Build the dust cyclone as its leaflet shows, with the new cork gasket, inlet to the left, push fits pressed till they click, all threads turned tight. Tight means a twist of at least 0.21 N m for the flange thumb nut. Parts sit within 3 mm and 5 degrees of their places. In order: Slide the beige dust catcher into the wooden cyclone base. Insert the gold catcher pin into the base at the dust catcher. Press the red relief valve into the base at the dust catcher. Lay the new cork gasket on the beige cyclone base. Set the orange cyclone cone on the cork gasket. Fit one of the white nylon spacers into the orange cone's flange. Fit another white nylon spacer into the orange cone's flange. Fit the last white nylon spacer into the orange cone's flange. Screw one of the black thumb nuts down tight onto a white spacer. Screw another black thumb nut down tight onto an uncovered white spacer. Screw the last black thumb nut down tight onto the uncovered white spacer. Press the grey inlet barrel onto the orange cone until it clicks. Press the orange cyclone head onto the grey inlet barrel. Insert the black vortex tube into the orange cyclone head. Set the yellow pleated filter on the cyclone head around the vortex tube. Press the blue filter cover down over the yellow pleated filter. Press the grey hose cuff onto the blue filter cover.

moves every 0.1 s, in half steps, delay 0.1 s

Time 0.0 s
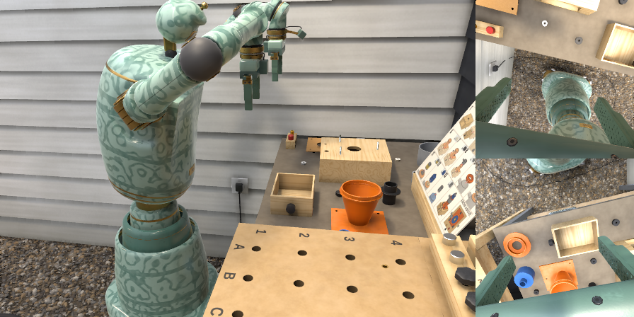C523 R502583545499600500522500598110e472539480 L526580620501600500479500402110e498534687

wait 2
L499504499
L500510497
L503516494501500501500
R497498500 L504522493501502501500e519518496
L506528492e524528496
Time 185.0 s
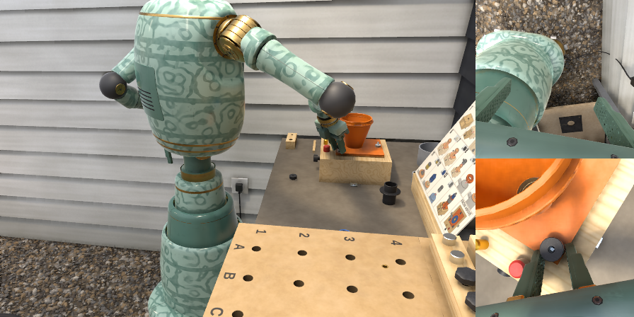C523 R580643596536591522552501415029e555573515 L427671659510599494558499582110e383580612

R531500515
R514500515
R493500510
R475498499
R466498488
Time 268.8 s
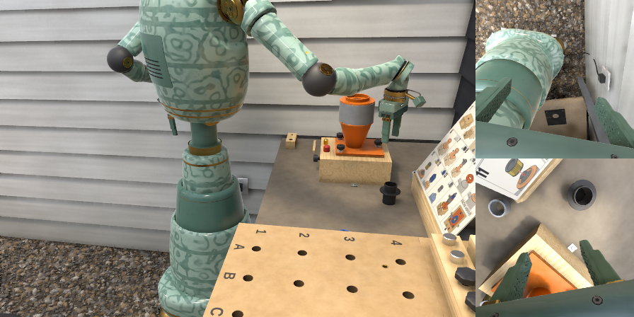C523 R611628564499600501432500426065e544566536 L431649682510599494555499583110e386562633

R488584426
R491576435
R493562460
R498544486
R500526497
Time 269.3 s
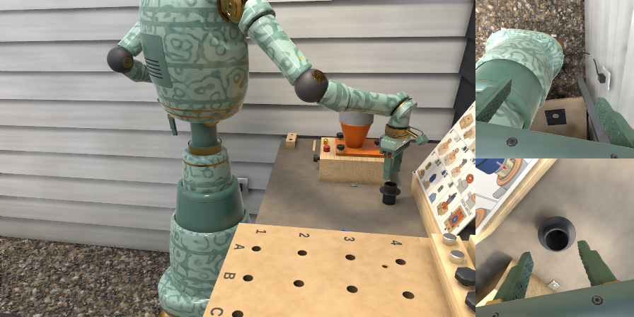C523 R608648548499600500433500426060e541569537 L431649682510599494555499583110e386562633

R500516500
hold
hold
hold
R499512499501502499500
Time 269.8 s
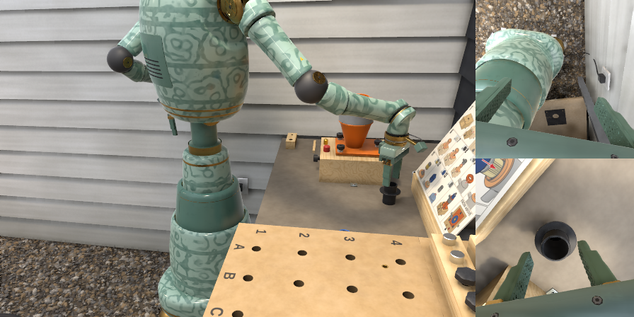C523 R608651548500600500433500426060e541570538 L431649682510599494555499583110e386562633

R499526499
R499530499
R500524500
R500516500
hold
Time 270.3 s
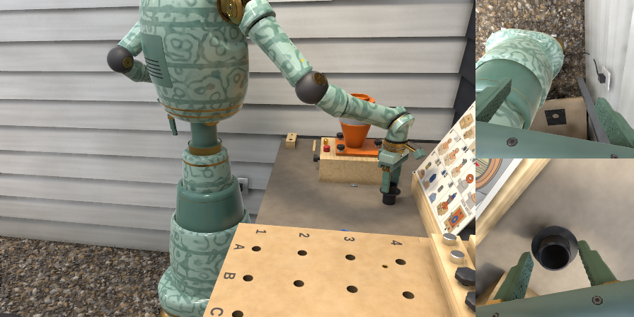C523 R608657547500600501432501427060e542571542 L431649682510599494555499583110e386562633

hold
hold
hold
R499500499500500500460
R499500499500500500460
R500498500500500500460
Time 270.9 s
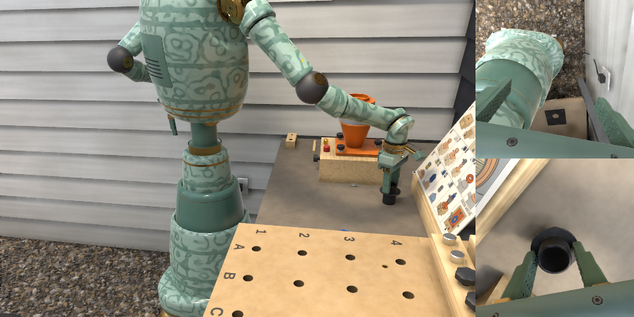C523 R608658547500600501432501426039e543571542 L431649682510599494555499583110e386562633

R500498500500500500490
R500498500500500500490
R500500500500500500490
hold
hold
hold
R499498501
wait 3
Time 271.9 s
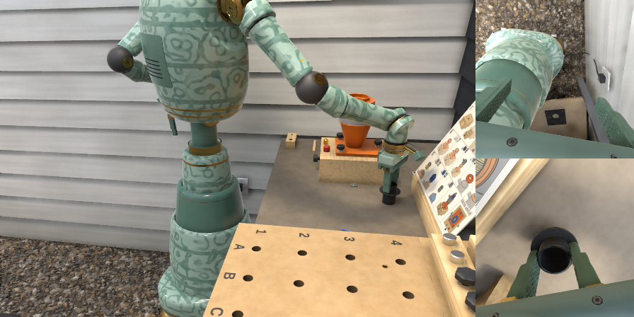C523 R608657547500600501432500426038e542571542 L431649682510599494555499583110e386562633

hold
hold
R501500499
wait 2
R500500500
hold
R499494501
R498472504
R498444510e483494470
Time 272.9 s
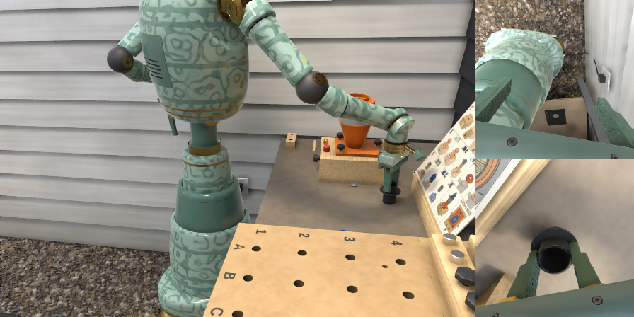C523 R608657547500600500432500427038e543571542 L431649682510599494555499583110e386562633

R495416524
R490396539
R487388548
R487388548
R489386549
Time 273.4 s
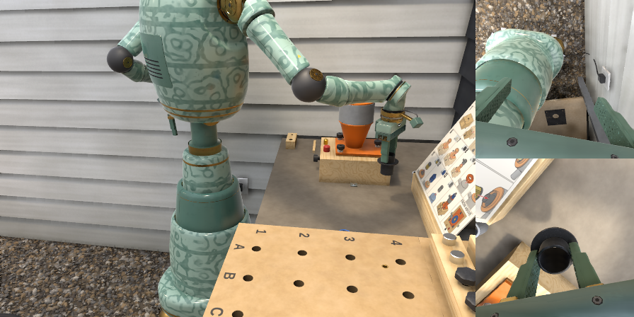C523 R606629558501600500432501427038e539565530 L431649682510599494555499583110e386562633

R489386549500498503500e523460481
R489386549e530456485
R489386549e536448488
R489388552e541442494
R488388558e544442503
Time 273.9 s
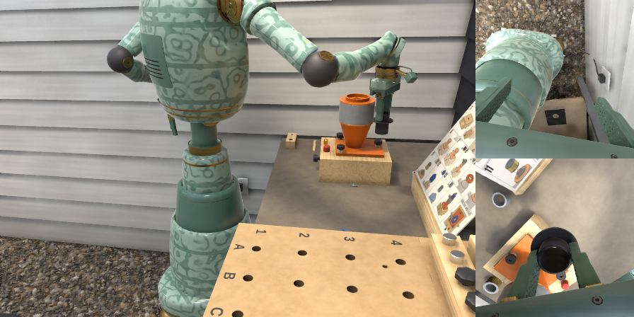C523 R603600571501600500432500426038e547552526 L431649682510599494555499583110e386562633

R482404572e548454518
R479422588e550472538
R477448604500500500500e551492560
R477472615e547506574
R477490610500498500500e540512578
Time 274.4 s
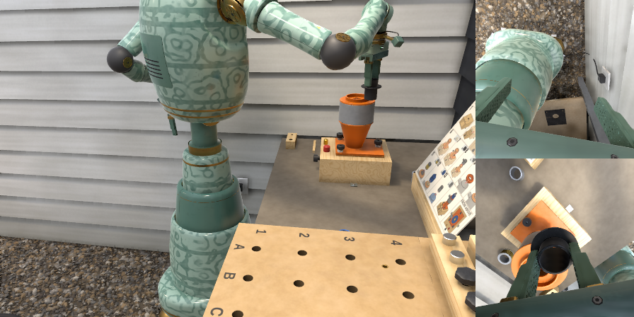C523 R598583595500600499432500427038e560547537 L431649682510599494555499583110e386562633

R479500597e529514572
R487514562
R494524525
R497522506
R499514501
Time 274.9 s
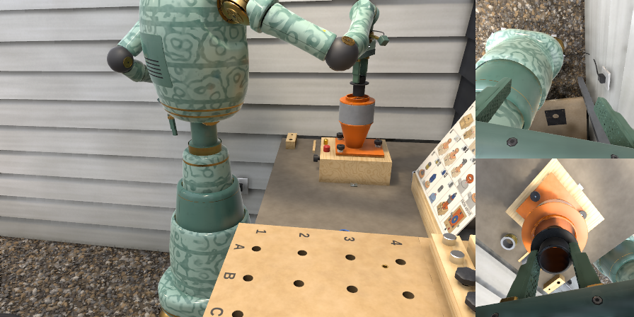C523 R595586609500600499433500426038e563550548 L431649682510599494555499583110e386562633

hold
hold
R500500500
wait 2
R496502498509502497500
R494502497516502493500
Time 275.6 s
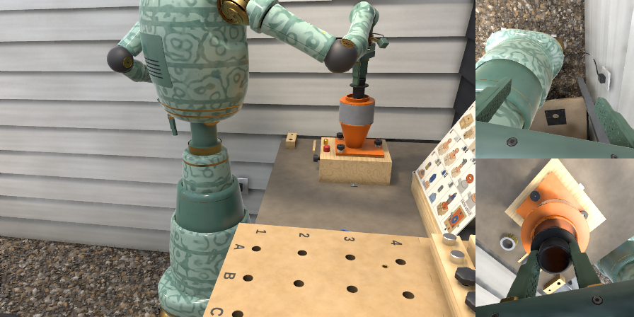C523 R595587609500600500433500426038e563551548 L431649682510599494555499583110e386562633

R496502496517500492500
R497504494517500492500
R497504494517500492500
R497504494514500492500
R499506496509500495500
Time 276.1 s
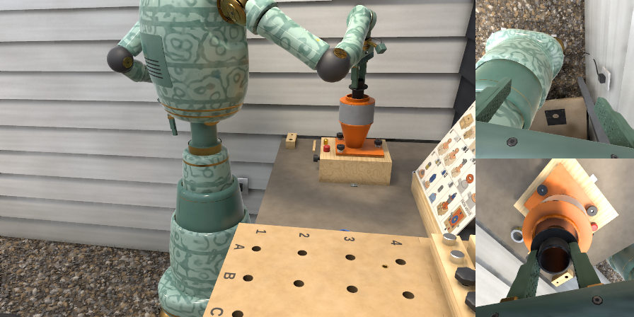C523 R594589609507599515433516428038e556557541 L431649682510599494555499583110e386562633

R500508497
R499506496e494510500
R497504494499500501500
R497504497493500504500
R501502501486500505500
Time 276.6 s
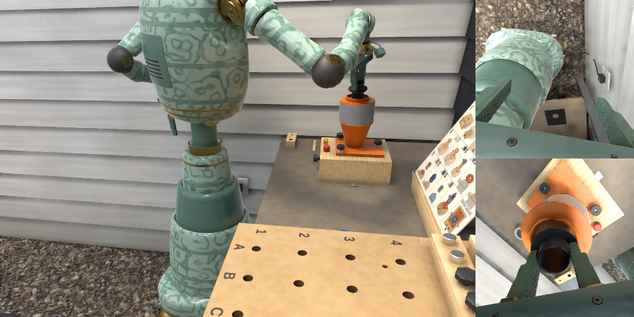C523 R593590608509598519433520428038e552560539 L431649682510599494555499583110e386562633

R501504504483500508500
R501504504483500508500
R501504504486500508500
R501502504486500508500
R501502504487500507500
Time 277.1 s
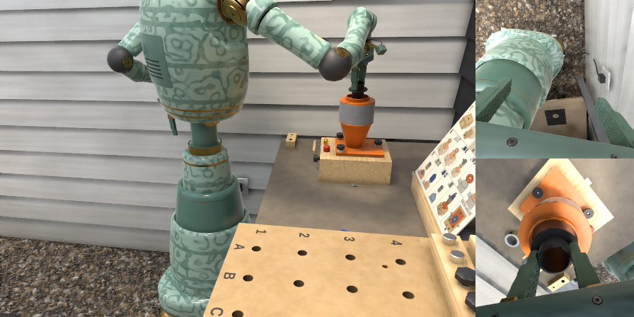C523 R594591609502600505432505427038e560555546 L431649682510599494555499583110e386562633

R501504501491500503500
R500508500
R500510500
R500510500
R500510500
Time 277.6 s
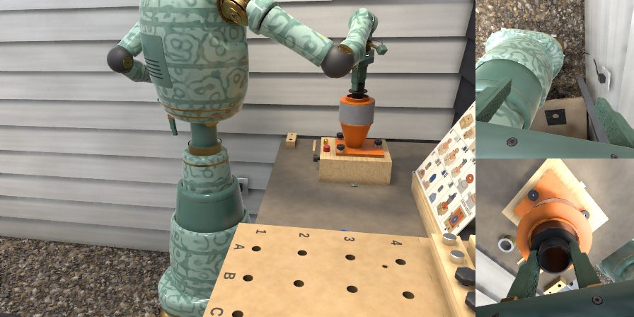C523 R594593610500600500432501427038e561555548 L431649682510599494555499583110e386562633

R500510500
R500510500
R500510500
R500510500
R500510500
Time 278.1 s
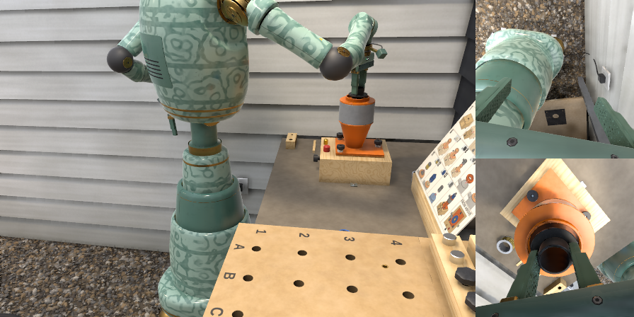C523 R595596610500600500432500427038e560557549 L431649682510599494555499583110e386562633

R500508500
R500508500
R500510500
R499510499e493512504
R499510499
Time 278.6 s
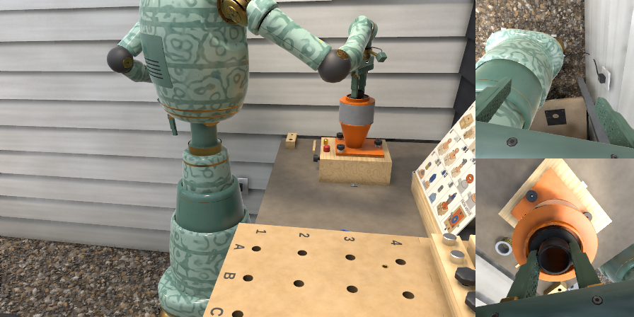C523 R595599610500600500432500427038e558559549 L431649682510599494555499583110e386562633

R499510499
hold
hold
R500500500
hold
hold
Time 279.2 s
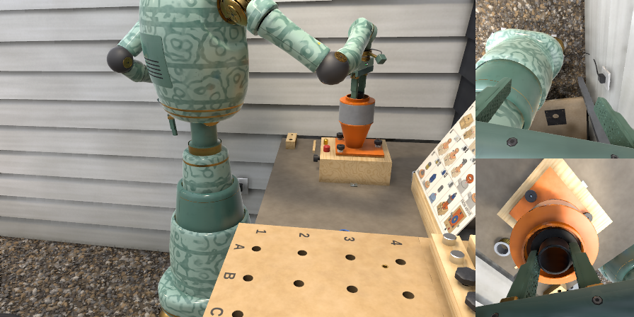C523 R594600610500600500432500427038e558560549 L431649682510599494555499583110e386562633

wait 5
R500500500500500500511
hold
hold
hold
R500474497
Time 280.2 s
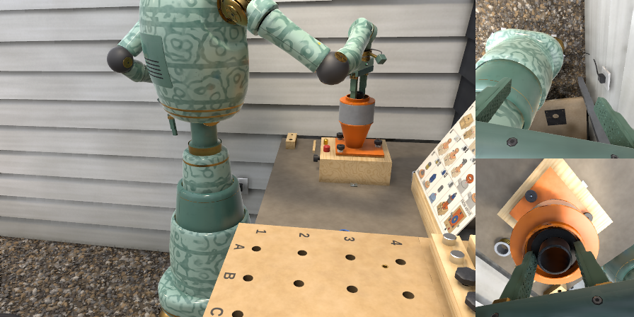C523 R595600610500600500432500427049e558560550 L431649682510599494555499583110e386562633

R503454489
R513456452
R525476416500500503514
R533492392e475480433
R537498385500500500508e468486434
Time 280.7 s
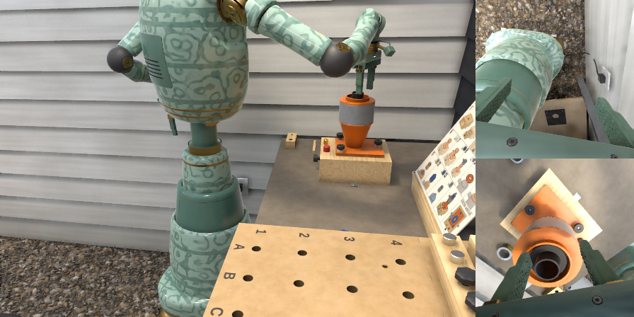C523 R598592597500600500432500427063e559553542 L431649682510599494555499583110e386562633

R537500385e468482440
R537500388499500499505e471478445
R533500398e474482458
R528502407500500500503
R524500426
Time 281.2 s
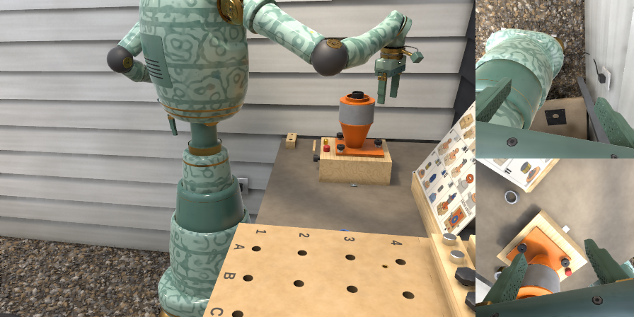C523 R608592566500600501432501426079e549548525 L431649682510599494555499583110e386562633

R517500448
R508500473
R503500492
hold
hold
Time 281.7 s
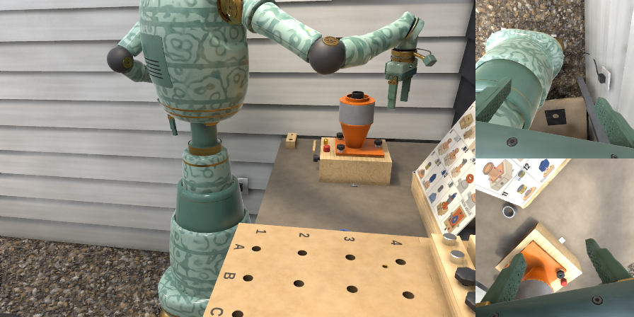C523 R610592558500600501432500426079e548547523 L431649682510599494555499583110e386562633

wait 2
B501501503
B503504514
B506509528
R498498504 B509514542
B512518554
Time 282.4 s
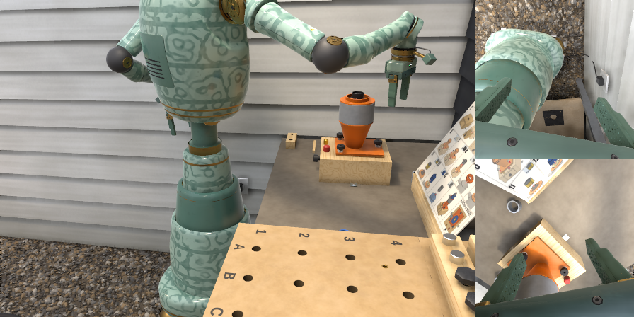C523 R613592567500600501435501424079e552547529 L428648682510599495552499586110e386562632

B513521564
B514524571
B515524573
B515524573
B514523568
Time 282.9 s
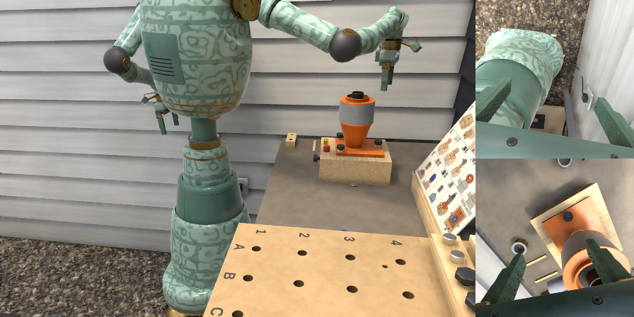C523 R620592618500600501455500411079e570547567 L413649687511599497530499595110e384562628

B513521561
B511517552
B509513539
R501500499500500500500 B506508525
hold
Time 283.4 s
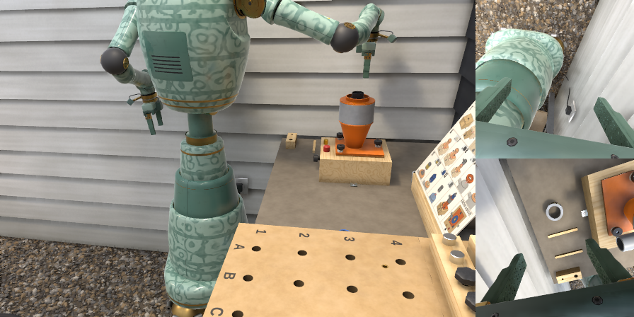C523 R616592666500600500476500403079e578546606 L399649689512599500509499600110e384562624

hold
hold
hold
hold
R500530497
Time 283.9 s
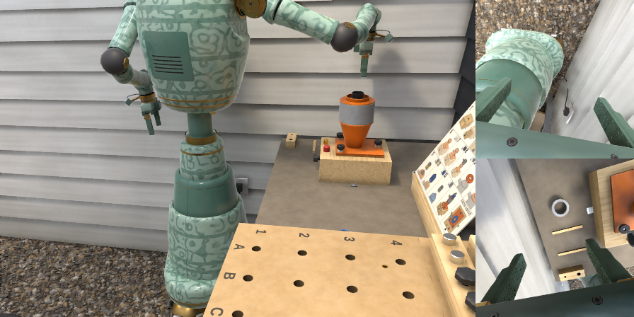C523 R615592668500600500476500403079e578547607 L399649689512599500508499600110e384562624

R502564493
R503594489
R503614489
R503626489
R503628489500498497500e460564521
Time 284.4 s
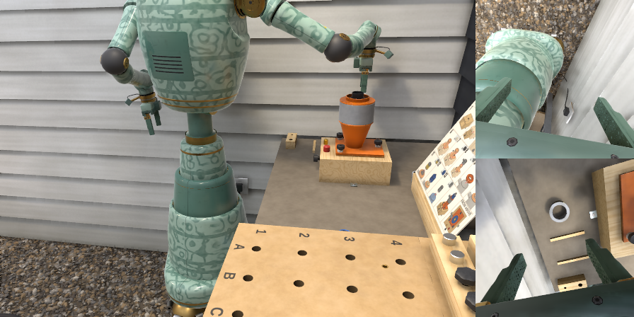C523 R616610666499600500476500403079e573557608 L399649689512599500508499600110e384562624

R503626486e462556527
R502624487
R502618490
R503606492
R503578494
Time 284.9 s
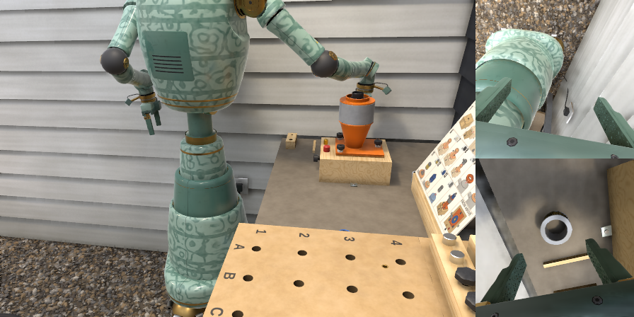C523 R617644663499600500478500403079e565570617 L399649689512599500508499600110e384562624

R501550499
R500528500
R500516500
hold
hold
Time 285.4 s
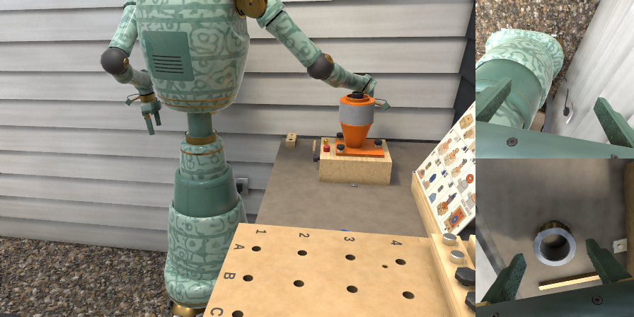C523 R617657662500600500478500402079e563573624 L399649689512599500508499600110e384562624

hold
R500518500500498500500
R499538501
R497546503
R499538501
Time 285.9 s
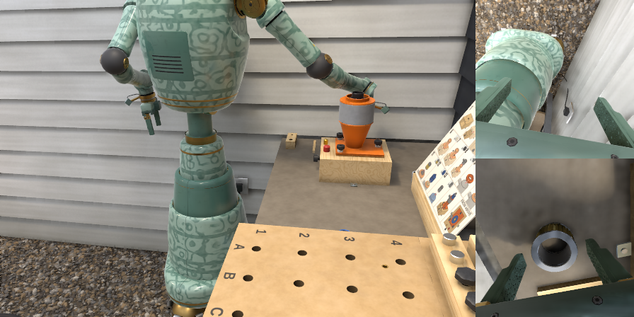C523 R617661662500600500479500402079e563573627 L399649689512599500508499600110e384562624

R497522500
R500506500
R500502500
R500500500
hold
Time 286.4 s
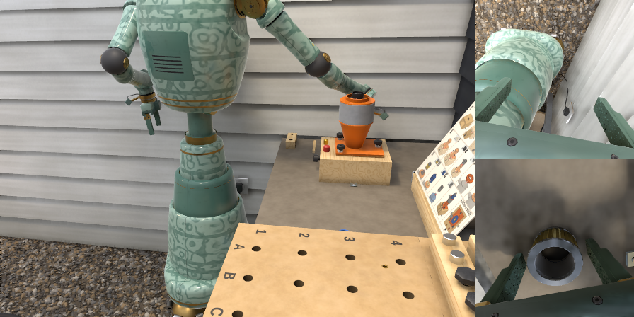C523 R617667662500600500479500402079e563573633 L399649689512599500508499600110e384562624

R500498500500500500460
R500500500500500500460
R500500500500500500460
R500500500500500500460
R500500500500500500490
R499500499500500500490
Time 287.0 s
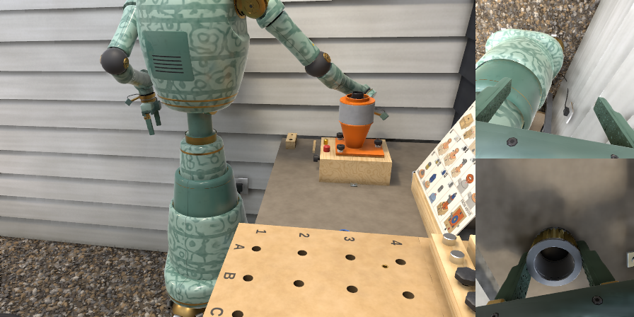C523 R617667662500600500479500402057e563573633 L399649689512599500508499600110e384562624

R499500499500500500490
hold
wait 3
R501470501
R500434503
R500400503
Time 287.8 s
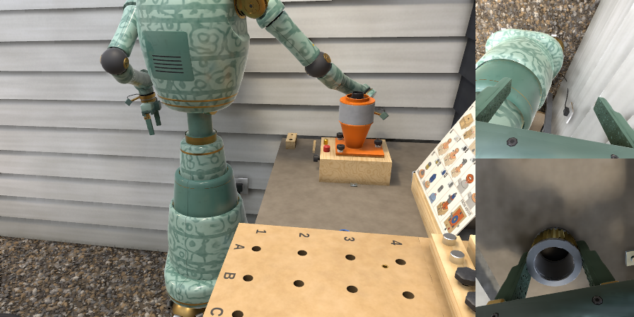C523 R617663662500600499479500402057e563573626 L399649689512599500508499600110e384562624

R497382506501500501500
R498372510
R498370510
R498370510
R498372510e532458478
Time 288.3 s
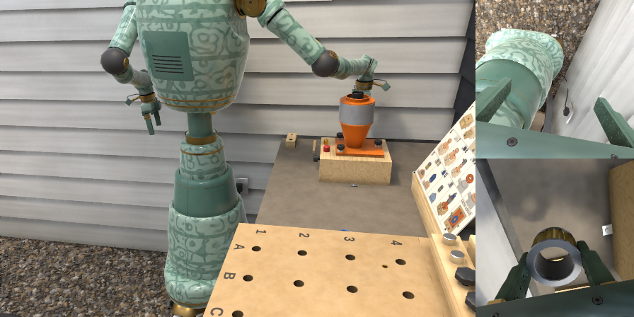C523 R616631664501600500479501402057e568565611 L399649689512599500508499600110e384562624

R500370511e534452484
R498372510e539442488
R498376510499498501500e538434491
R498386510e536432494
R498412507e528444498
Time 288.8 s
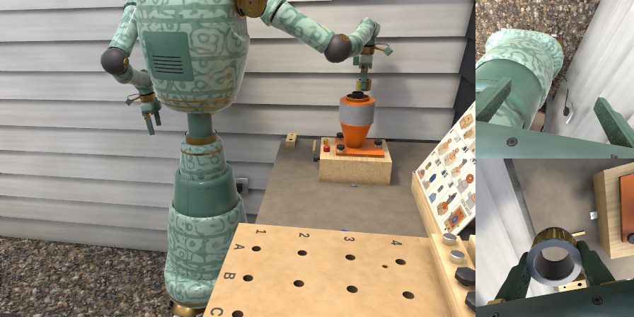C523 R616601667501600500479500402057e575554608 L399649689512599500508499600110e384562624

R500436506e518460499
R500464503
hold
hold
hold
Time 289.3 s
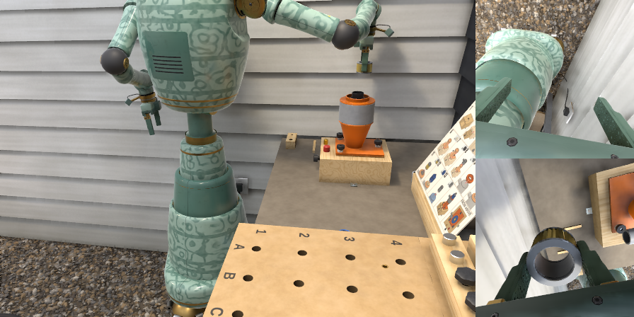C523 R616587668500600500479500402057e579545607 L399649689512599500508499600110e384562624

hold
hold
R499498501
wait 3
R500500500 B499499497
B497496487
B494491472
B490487457
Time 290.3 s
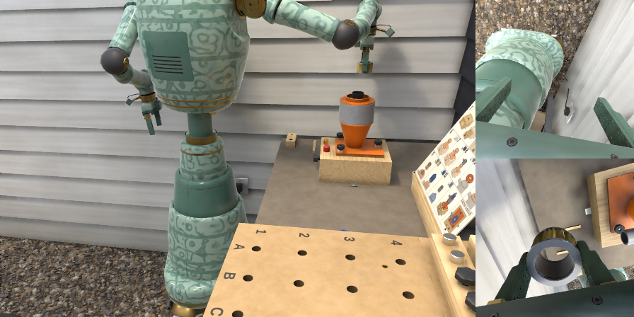C523 R616587666500600500477500403057e579545605 L400649689512599500509499600110e384562624

B486484445
B484481437
B483479430
B482478426
B481478427
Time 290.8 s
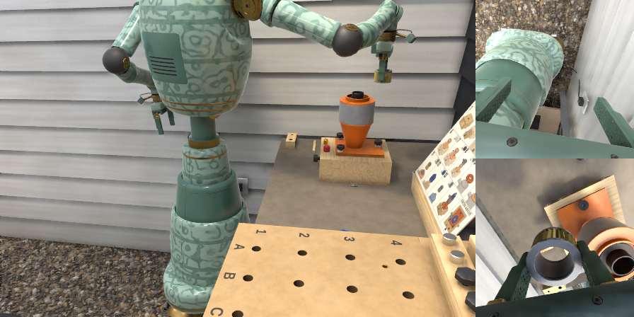C523 R620587614500600500455500411057e568545559 L415649687511599497532499595110e384562629

B482479431
B484481437
B487484448
B491488461
B495493475
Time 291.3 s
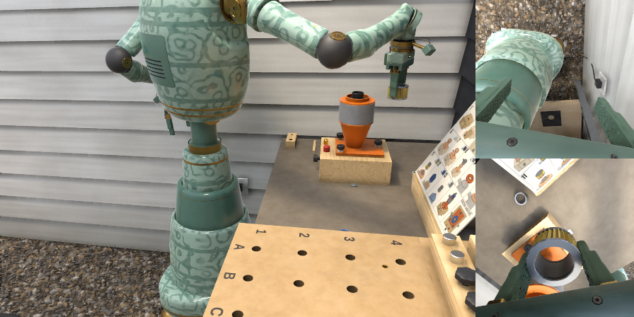C523 R612587564500600500436500423057e551545525 L429649682510599495553499585110e386562633

B498497489
hold
hold
hold
hold
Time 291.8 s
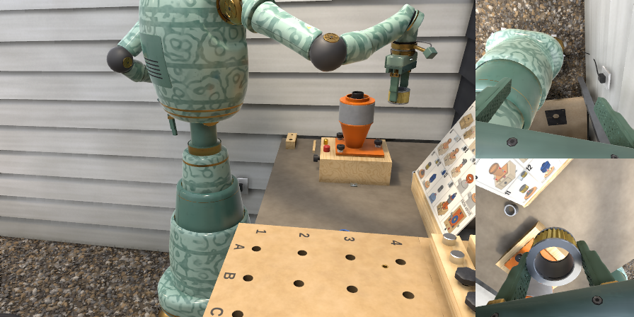C523 R610587559500600500434500425057e549545523 L431649682510599494556499583110e386562633

R492498524
R484496553
R475492581
R469490598e524512535
R466490604e528516545
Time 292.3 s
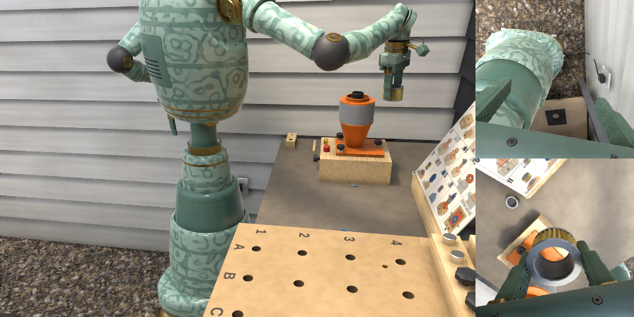C523 R607587569500600500434500425057e551545525 L431649682510599494556499583110e386562633

R466492609501502501500e532516552
R467492608e534514559
R467492608e532512563
R469494598e528510562
R472498584e522510556
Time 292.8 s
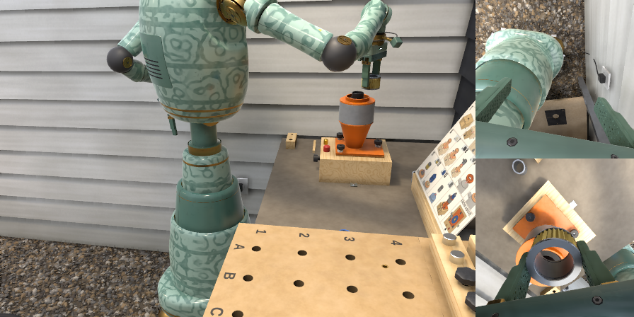C523 R599585597500600500433500426057e560548540 L431649682510599494555499583110e386562633

R483512549
R494522520
R498522504
R500512500
R500506500
